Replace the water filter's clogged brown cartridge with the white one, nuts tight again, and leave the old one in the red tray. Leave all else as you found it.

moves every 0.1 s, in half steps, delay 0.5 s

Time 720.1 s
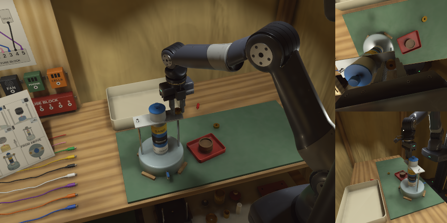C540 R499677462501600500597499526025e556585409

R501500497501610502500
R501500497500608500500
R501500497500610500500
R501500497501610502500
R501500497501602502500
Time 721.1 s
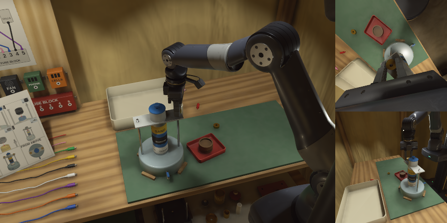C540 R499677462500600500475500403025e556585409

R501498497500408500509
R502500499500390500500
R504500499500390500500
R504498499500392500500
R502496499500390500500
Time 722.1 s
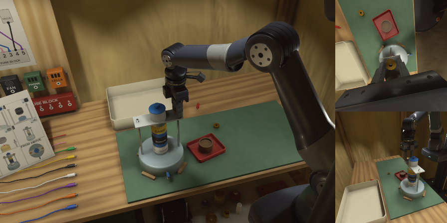C540 R499677462501600500542500409034e556585409

R504498499500392500500
R504498499501390502500
R502498499500390500500
R502498499500390500500
R502498499500390500500
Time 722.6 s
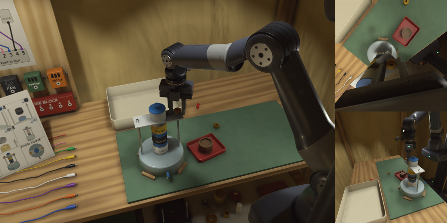C540 R498677462500600500600500491034e556585409

R504498499500392500500
R504498499500390500500
R504498499501390502500
R502498499501390502500
R502498499502390499500
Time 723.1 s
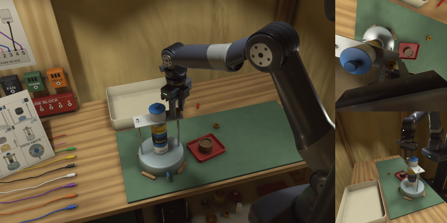C540 R498677462500600500566500575034e556585409

R504498499502392499500
R504498499500392500500
R502498499500390500500
R502498499500390500500
R503498497500390500500
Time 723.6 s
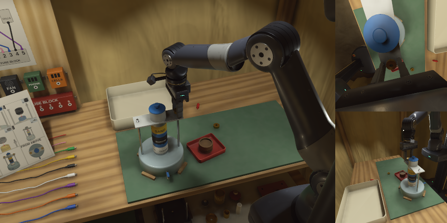C540 R499677462500600500469500595034e556585409

R504498499500390500500
R502498499501398502500
R502500499501436502500
R504498499500478500500
hold
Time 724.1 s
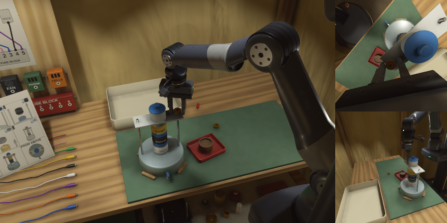C540 R498677462500600500402500522034e556585409

hold
R502498499500546500486
R502500499500592500500
R503500497500608500500
R503500497500612500500
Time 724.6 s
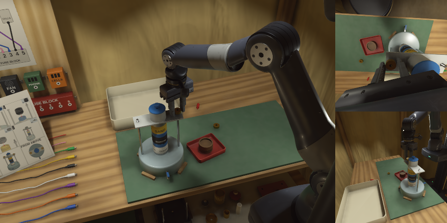C540 R499677462500600500417500444034e556585409

R501500497500610500500
R501500497500608500500
R501500497500610500500
R501500497500610500500
R501500497501608502500
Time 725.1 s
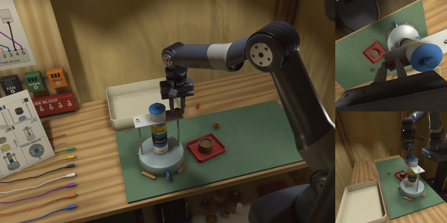C540 R499677462500600500400500496026e556585409

R501500497501610502500
R501500497500610500500
R501500497500610500500
R499500498500608500500
R499500498501610502500
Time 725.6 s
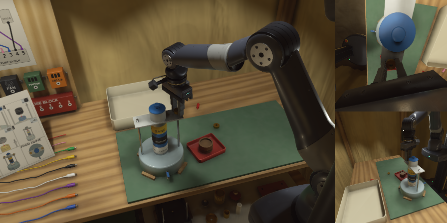C540 R499677462500600500446500584025e556585409

R499500498501610502500
R502500499501608502500
R502500499500610500500
R502500499500610500500
R502500499501610502500
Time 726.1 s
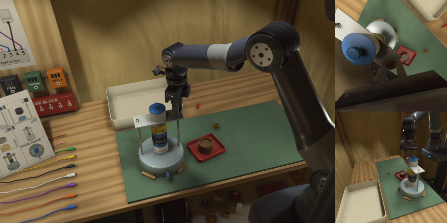C540 R499677462501600500536500593025e556585409

R502500499501610502500
R502500499500610500500
R502500499500610500500
R502500499500610500500
R502500499500610500500
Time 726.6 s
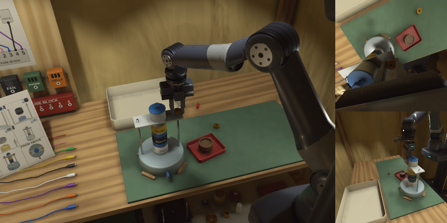C540 R499677462501600500600499506025e556585409

R504500499500610500500
R504500499500608500500
R504500499500610500500
R503500497500602500500
R503500497500564500500
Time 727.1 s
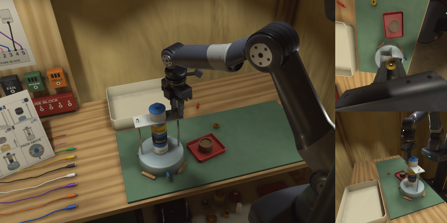C540 R498677462501600500555499416025e556585409

hold
hold
R503500497500500500500
hold
R503500497500492500510
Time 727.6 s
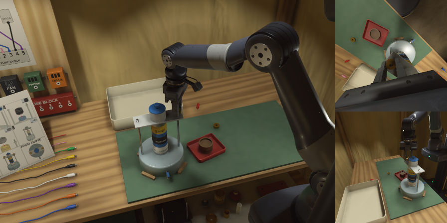C540 R498677462500600500466500406025e556585409

R503500497500452500509
R503500497500410500500
R502498499501394502500
R502496499501392502500
R502496499500390500500
R504498499500390500500
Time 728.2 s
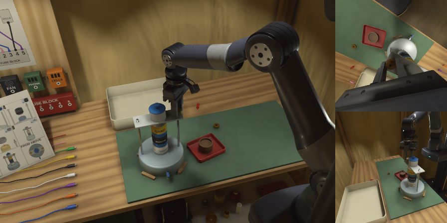C540 R499677462500600499455500411032e556585409

R504500499500390500500
R502498499500390500500
R502498499500390500500
R504498499500390500500
R504498499501390502500
